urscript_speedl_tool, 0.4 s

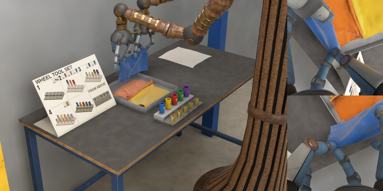R 1 967 2402, 0 100 0, -89 1 46, 0, tips 0 -9 175, 115 0 177, 0 8 173, -116 0 177. L -121 967 2249, 1 100 0, 95 -1 -30, 0, tips 0 2 180, 116 0 177, 0 -13 182, -116 0 177. Base. Camera 1166, 0 47 88, 100 0 0

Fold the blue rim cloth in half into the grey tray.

speedl(in_tool([0.103, 0.080, 0.009, 0.00, 0.00, 0.00]), a=5) # right
rq_move(255) # right
set_thumb([0.000, 0.000, 0.000]) # right
set_index([0.000, 0.000, 0.000]) # right
set_middle([0.000, 0.000, 0.000]) # right
set_ring([0.000, 0.000, 0.000]) # right
speedl(in_tool([-0.089, -0.099, 0.010, 0.00, 0.00, 0.00]), a=5) # left
rq_move(255) # left
set_thumb([0.000, 0.000, 0.000]) # left
set_index([0.000, 0.000, 0.000]) # left
set_middle([0.000, 0.000, 0.000]) # left
set_ring([0.000, 0.000, 0.000]) # left
set_base([0.000, 0.000, 0.000])
